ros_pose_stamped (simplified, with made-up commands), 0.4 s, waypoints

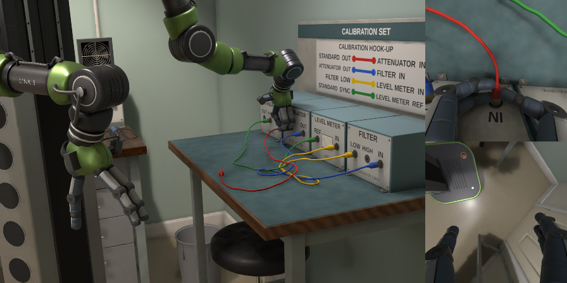R 216 -232 928, 22 -2 -97, 97 -9 23, 126, tips 0 -75 146, 12 74 147, -12 74 147. L 319 644 893, 3 2 -100, -63 78 0, 6, tips 0 12 125, 12 -9 130, -12 -12 129. Base. Camera 707 -903 1257, -37 90 -24, 93 37 -5
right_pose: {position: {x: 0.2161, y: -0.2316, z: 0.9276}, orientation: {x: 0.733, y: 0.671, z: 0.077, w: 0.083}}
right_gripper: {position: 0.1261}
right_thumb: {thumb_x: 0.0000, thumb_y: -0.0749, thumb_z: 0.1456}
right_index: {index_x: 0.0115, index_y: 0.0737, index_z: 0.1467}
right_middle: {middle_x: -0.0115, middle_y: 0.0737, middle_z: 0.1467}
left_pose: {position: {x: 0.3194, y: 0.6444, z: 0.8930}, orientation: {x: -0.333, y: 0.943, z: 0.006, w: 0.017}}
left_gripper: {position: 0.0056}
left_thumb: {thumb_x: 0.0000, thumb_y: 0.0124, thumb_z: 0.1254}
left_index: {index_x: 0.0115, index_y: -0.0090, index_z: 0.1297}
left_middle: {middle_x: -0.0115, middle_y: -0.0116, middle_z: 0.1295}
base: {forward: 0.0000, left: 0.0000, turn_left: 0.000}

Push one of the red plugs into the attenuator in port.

right_pose: {position: {x: 0.2163, y: -0.2314, z: 0.9276}, orientation: {x: 0.733, y: 0.671, z: 0.077, w: 0.083}}
right_index: {index_x: 0.0115, index_y: 0.0736, index_z: 0.1467}
right_middle: {middle_x: -0.0115, middle_y: 0.0736, middle_z: 0.1468}
left_pose: {position: {x: 0.3204, y: 0.6448, z: 0.8928}, orientation: {x: -0.332, y: 0.943, z: 0.006, w: 0.017}}
left_gripper: {position: 0.0202}
left_thumb: {thumb_x: 0.0000, thumb_y: 0.0202, thumb_z: 0.1297}
left_index: {index_x: 0.0115, index_y: -0.0195, index_z: 0.1308}
left_middle: {middle_x: -0.0115, middle_y: -0.0195, middle_z: 0.1307}
